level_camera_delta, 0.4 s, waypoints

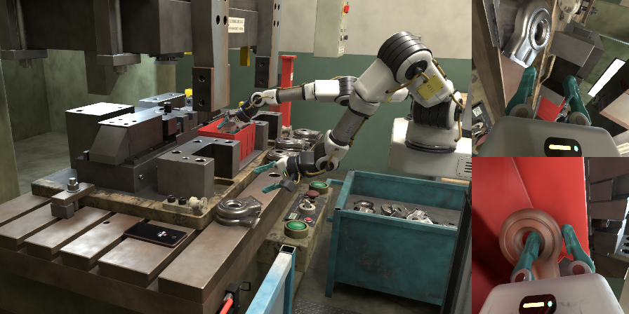R -37 387 1550, -70 69 18, -64 -71 28, 34. L 86 409 1076, -83 46 32, -43 -89 18, 44. Camera 533, 1 30 95, 100 -2 0

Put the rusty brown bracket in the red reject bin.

R500498500500500499512 L500500500500499500500
